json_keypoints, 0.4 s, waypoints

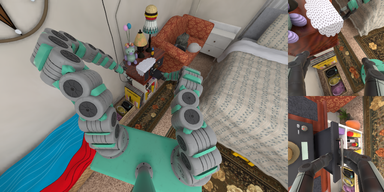R 851 22 57, 51 54 -67, -27 -64 -72, 13, tips 0 -15 144, 12 14 145, -12 16 146. L 622 335 240, 39 -45 -81, -77 -63 -3, 126, tips 0 75 145, 12 -74 147, -12 -74 147. Camera 17 18 902, 52 14 -85, 26 -97 0
{"right": {"points": [790.2, -43.2, 137.5, 855.2, 32.3, 68.6, 846.4, 11.2, 45.0], "thumb": [0.0, -14.9, 144.3], "index": [11.5, 13.7, 145.4], "middle": [-11.5, 16.3, 145.8]}, "left": {"points": [574.5, 388.8, 336.1, 565.0, 289.2, 237.5, 678.1, 381.5, 241.5], "thumb": [0.0, 75.2, 145.4], "index": [11.5, -74.1, 146.5], "middle": [-11.5, -74.1, 146.5]}}

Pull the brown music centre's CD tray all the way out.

{"right": {"points": [780.4, -68.6, 138.6, 843.5, 2.9, 65.1, 838.2, -10.0, 50.7], "thumb": [0.0, -2.9, 139.2], "index": [11.5, 6.5, 142.9], "middle": [-11.5, 4.9, 142.3]}}
